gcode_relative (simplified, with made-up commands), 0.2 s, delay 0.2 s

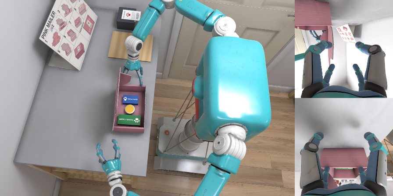R 457 -132 914, -1 39 -92, -74 62 27, 126, tips 0 -68 123, 68 0 123, 0 71 122, -69 0 123. L 517 288 1015, 40 -90 -17, 63 41 -66, 77, tips 0 45 123, 45 0 123, 0 -45 124, -45 0 123. Base. Camera 365 531 2115, 0 -42 -91, -99 -10 5

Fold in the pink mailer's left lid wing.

T1 G91 G1 X0.0 Y0.0 Z0.0 A0.0 B0.0 C0.0 S111.0
T1 M100 (middle) 0.0 -1.0 0.1
T2 G91 G1 X1.4 Y-29.1 Z-0.1 A0.0 B0.0 C0.0 S77.5
